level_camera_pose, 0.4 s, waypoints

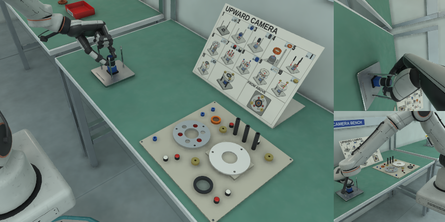R -238 643 1019, 59 76 -29, 49 -5 87, 18, tips 20 39 176, 21 94 178, 9 64 89, -15 61 79, -31 59 72. Camera 720, 0 68 73, 100 0 0
R440661505559576471549495587018t500500500i500500500m500500500r500500500l500500500

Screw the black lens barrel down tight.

R441661504565576505498495600019t500499500m500499502r501499502l500499502
